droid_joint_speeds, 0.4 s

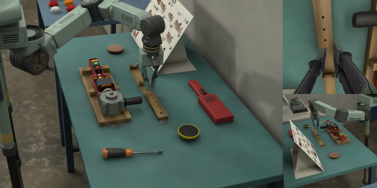R joints -38 105 79 107 72 96 23, 662 -144 80, 0 0 -100, -100 8 0, 16. Torso joints 619. Base. Camera 178 -1494 974, 26 79 -55, 95 -30 3

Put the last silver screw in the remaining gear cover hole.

[-0.01, -0.04, 0.08, -0.04, 0.05, -0.04, -0.08, 0.87, 0.000, 0.000, 0.000, 0.000]
